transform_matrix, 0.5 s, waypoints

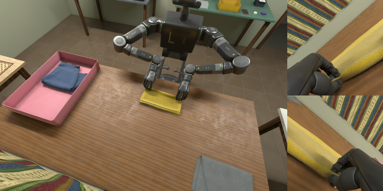R 501 -108 21, 40 -3 -92, 92 -3 40, 0, tips 18 39 124, 21 55 126, 2 52 125, -13 47 122, -28 49 109. L 519 115 22, 40 -3 -92, -91 10 -40, 5, tips 17 -38 124, 21 -57 127, 4 -58 126, -13 -50 122, -28 -51 109. Base. Camera 1145 28 870, -55 -16 -82, -30 95 2
right matrix: 0.037 0.916 0.399 0.501 0.999 -0.026 -0.031 -0.108 -0.018 0.399 -0.917 0.021; gripper: 0.000; thumb: 0.018 0.039 0.124; index: 0.021 0.055 0.126; middle: 0.002 0.052 0.125; ring: -0.013 0.047 0.122; little: -0.028 0.049 0.109
left matrix: -0.104 -0.910 0.401 0.519 -0.994 0.100 -0.033 0.115 -0.010 -0.402 -0.916 0.022; gripper: 0.005; thumb: 0.017 -0.038 0.124; index: 0.021 -0.057 0.127; middle: 0.004 -0.058 0.126; ring: -0.013 -0.050 0.122; little: -0.028 -0.051 0.109
base: 0.000 0.000 0.000

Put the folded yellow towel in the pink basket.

right matrix: 0.038 0.918 0.394 0.512 0.999 -0.028 -0.032 -0.110 -0.019 0.395 -0.918 0.050; gripper: 0.001; thumb: 0.022 0.081 0.098; index: 0.019 0.028 0.112; middle: 0.005 0.039 0.119
left matrix: -0.101 -0.913 0.396 0.529 -0.995 0.097 -0.029 0.115 -0.012 -0.397 -0.918 0.050; gripper: 0.000; thumb: 0.022 -0.080 0.099; index: 0.018 -0.026 0.112; middle: 0.004 -0.043 0.119; ring: -0.012 -0.048 0.122; little: -0.028 -0.049 0.110
base: -0.001 0.000 0.000
